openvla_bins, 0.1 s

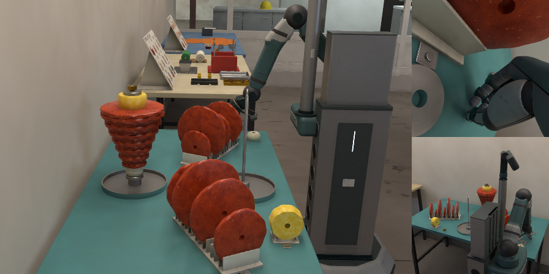R 42 -18 2120, -28 71 65, -88 8 -47, 1, tips 15 39 125, 21 57 125, 4 54 125. Base. Camera 665, 2 -95 -31

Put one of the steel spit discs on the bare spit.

128 123 126 128 128 128 37 128 127 128 128 130 128 128 129 128 128 128 128
